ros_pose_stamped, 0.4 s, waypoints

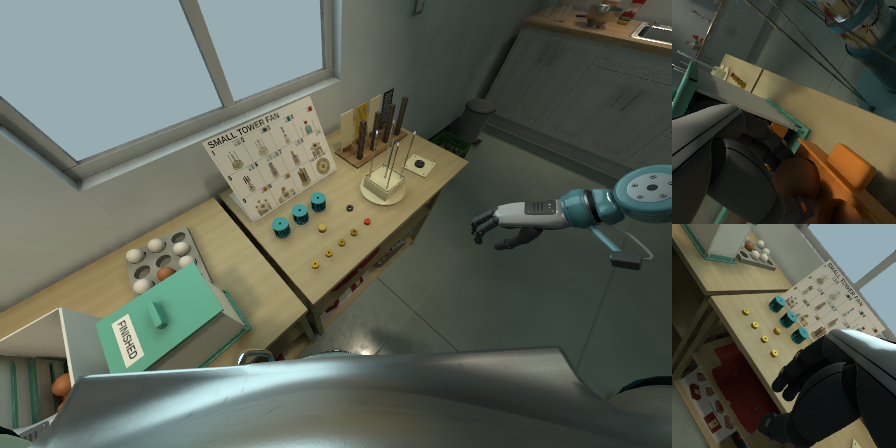R 340 -353 253, 3 2 -100, 51 86 3, 25, tips 15 27 125, 21 67 125, 5 67 125. L 83 464 87, 21 11 -97, -48 88 0, 40, tips 15 -19 125, 22 -74 126, 4 -73 125. Base. Head -3 55. Camera 110 -4 674, 57 -3 -82, -5 -100 0
right_pose: {position: {x: 0.3405, y: -0.3531, z: 0.2528}, orientation: {x: 0.262, y: 0.965, z: 0.014, w: 0.010}}
right_gripper: {position: 0.0253}
right_thumb: {thumb_x: 0.0147, thumb_y: 0.0266, thumb_z: 0.1247}
right_index: {index_x: 0.0209, index_y: 0.0666, index_z: 0.1253}
right_middle: {middle_x: 0.0045, middle_y: 0.0673, middle_z: 0.1249}
left_pose: {position: {x: 0.0834, y: 0.4641, z: 0.0868}, orientation: {x: -0.247, y: 0.962, z: 0.030, w: 0.115}}
left_gripper: {position: 0.0398}
left_thumb: {thumb_x: 0.0150, thumb_y: -0.0190, thumb_z: 0.1246}
left_index: {index_x: 0.0217, index_y: -0.0744, index_z: 0.1255}
left_middle: {middle_x: 0.0040, middle_y: -0.0732, middle_z: 0.1252}
base: {forward: 0.0000, left: 0.0000, turn_left: 0.000}
head: {pan: -0.054, tilt: 0.958}

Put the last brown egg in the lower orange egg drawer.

right_gripper: {position: 0.0255}
right_thumb: {thumb_x: 0.0148, thumb_y: 0.0264, thumb_z: 0.1239}
right_index: {index_x: 0.0208, index_y: 0.0667, index_z: 0.1252}
right_middle: {middle_x: 0.0046, middle_y: 0.0673, middle_z: 0.1249}
left_pose: {position: {x: 0.0834, y: 0.4641, z: 0.0872}, orientation: {x: -0.247, y: 0.962, z: 0.030, w: 0.115}}
left_gripper: {position: 0.0446}
left_thumb: {thumb_x: 0.0149, thumb_y: -0.0167, thumb_z: 0.1246}
left_index: {index_x: 0.0208, index_y: -0.0763, index_z: 0.1255}
left_middle: {middle_x: 0.0039, middle_y: -0.0762, middle_z: 0.1252}
